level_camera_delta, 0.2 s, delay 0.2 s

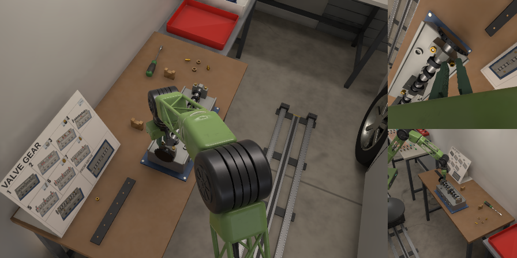R -5 1058 688, 0 100 0, -84 0 -54, 17. Base. Camera 1205, 9 81 58, 99 -11 0

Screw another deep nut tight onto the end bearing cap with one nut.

R501494501500490500500 B500500500
